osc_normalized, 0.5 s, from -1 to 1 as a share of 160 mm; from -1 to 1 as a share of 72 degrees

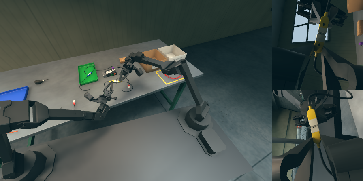R 364 -54 178, -75 59 -30, 51 23 -83, 13. L 352 6 187, 81 -46 36, 50 24 -83, 14. Camera -132 -20 653, 63 -17 -76, -26 -96 0

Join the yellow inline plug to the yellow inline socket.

[-0.001, 0.019, 0.006, 0.005, -0.001, 0.000, 0.91, -0.003, -0.005, 0.002, 0.001, -0.003, -0.005, 0.88]
